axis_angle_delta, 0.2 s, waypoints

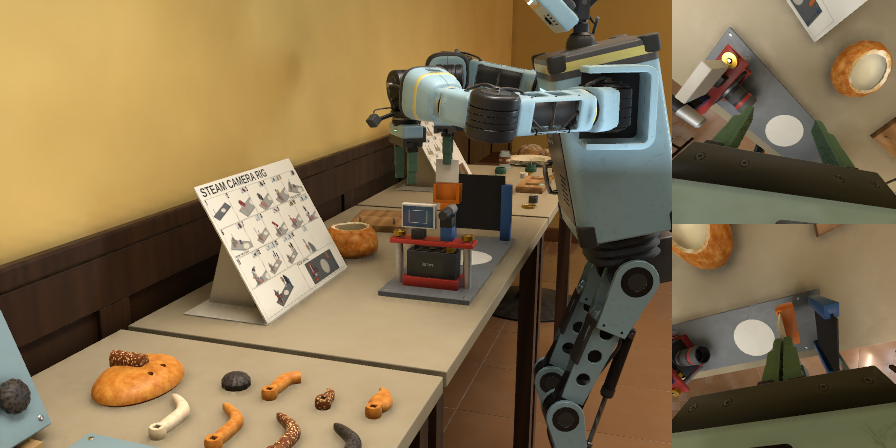R 357 -13 1086, 0 0 -100, -26 -97 0, 2. L 456 217 1081, 0 -1 -100, 34 -94 0, 82. Base. Camera 382 2009 1376, 13 -97 -22, -99 -13 -2

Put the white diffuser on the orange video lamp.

right position: 0.0 0.1 -0.6; rotation: 0.55 -0.84 0.03 0.1; gripper: 0.0
left position: 0.0 0.0 0.0
base: 0.0 0.0 0.0
